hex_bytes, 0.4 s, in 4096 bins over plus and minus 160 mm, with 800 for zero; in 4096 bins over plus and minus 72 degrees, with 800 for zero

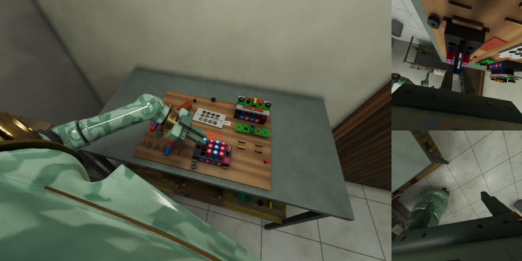R 526 464 -53, 0 100 0, 84 0 -54, 110. L 25 499 313, 80 56 -21, 26 -1 97, 17. Base. Head 32 55. Camera 609, 0 82 58, 100 0 0

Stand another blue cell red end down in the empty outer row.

8008008008008008000008677F98427F780E7F5FFF800800800800800
